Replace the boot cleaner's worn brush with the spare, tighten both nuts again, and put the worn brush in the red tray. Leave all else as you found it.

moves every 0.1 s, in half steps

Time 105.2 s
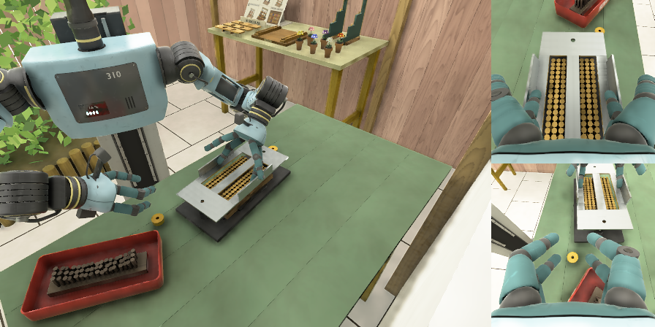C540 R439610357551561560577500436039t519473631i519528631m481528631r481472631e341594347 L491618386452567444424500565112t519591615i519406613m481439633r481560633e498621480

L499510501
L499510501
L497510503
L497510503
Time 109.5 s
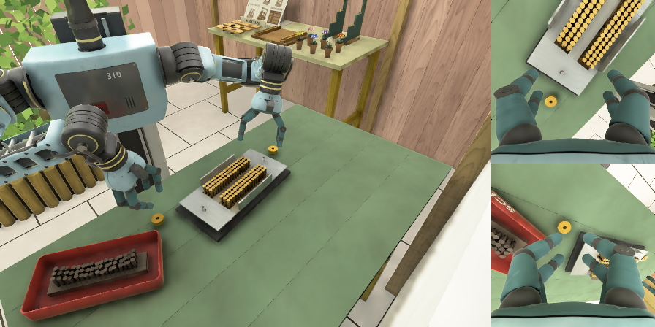C540 R441616360516597520525477594029t519477631i519522631m481522631r481478631e358583345 L511615416482596478402482500098t519557631i519443631m481442631r481557631e506599494

R504518510456378505500 L553512587548432481500e492472527
R502524509461384508500 L548520581542434480500
R501532507467394511500 L541532568533440480500
R500534506477416510500 L529538549523452484500
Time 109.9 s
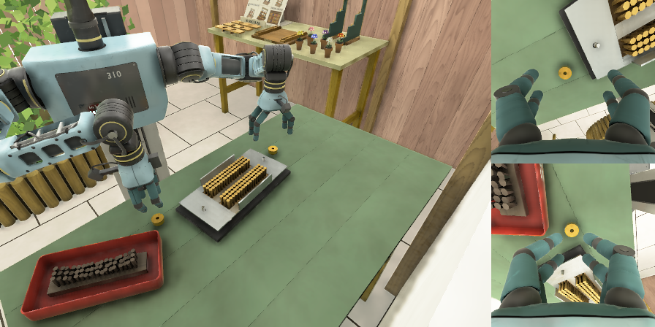C540 R442620361503600504462497592029t519477631i519522631m481522631r481478631e365579346 L520619429497600496408496462098t519557631i519443631m481442631r481557631e504596498

R500532503487438507500 L516538529513466491500
R499522501494464503500 L505528514507480496500
R499512501499482501500 L500516506503490497500
hold
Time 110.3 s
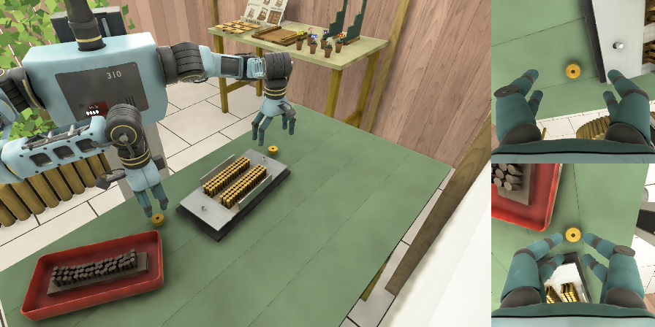C540 R442624361500600500443499582029t519477631i519522631m481522631r481478631e368580347 L521624432500600500413500451098t519557631i519443631m481442631r481557631e502597500

hold
hold
R497504503t500502500i500498500m500498500r500502500 L496502501t500498500i500502500m500502500r500497500
R497510503t500504499i500495499m500495499r500505499 L497506500t500488500i500512500m500511500r500487500
R496518501499500499500t500501500i500499500m500499500r500501500 L497508500i500512500m500511500
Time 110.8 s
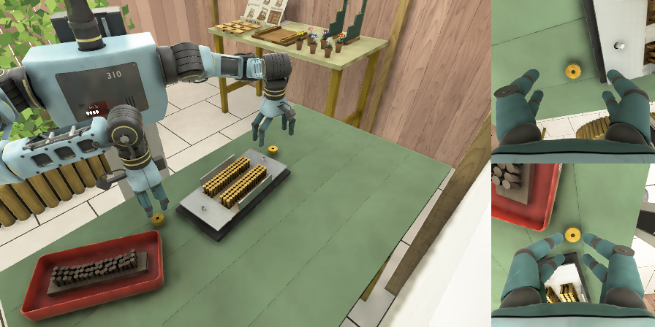C540 R442625361500600501442499582026t519479631i519521631m481521631r481479631e368580347 L521624432500600500413500451092t519554631i519446631m481445631r481554631e501597500

R497522500m500499500 L499510501t500489500i500512500m500511500r500488500
R497526500t500499500m500501500r500499500 L499510501t500489500i500512500m500511500r500488500
R496528501 L499510501t500489500i500512500m500511500r500488500
R496528501 L497512500t500489500i500512500m500511500r500488500
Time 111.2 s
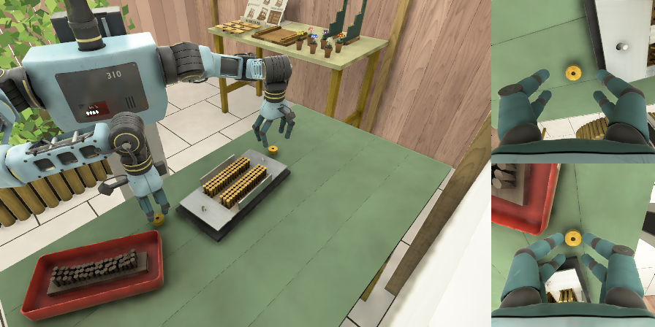C540 R442629361500600500442500582025t519479631i519521631m481520631r481479631e367582347 L521626432500600500413500451062t519539631i519460631m481459631r481539631e501597501

R496528501 L497514500t500488500i500512500m500511500r500488500
R499528501 L497522500t500488500i500512500m500512500r500488500
R499528501 L499530501t500488500i500512500m500512500r500488500
R499528501 L499540501t500494500i500505500m500512500r500495500
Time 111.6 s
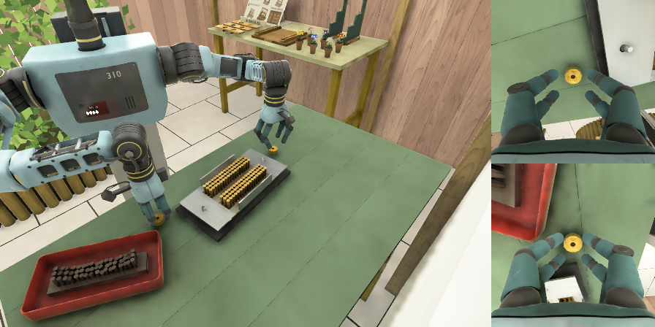C540 R442634361500600500442500582025t519479631i519521631m481521631r481479631e367584347 L521630432500600500413500451035t519525631i519474631m481471632r481526631e500597501

R499526501 L497544503t500496500i500506500m500506500r500495500e490498512
R497522500 L496540501t500498499i500502499m500502499
R497516500 L496534501t500494498i500508498m500506498r500492498
L497522503t500499500i500502500m500502500r500499500
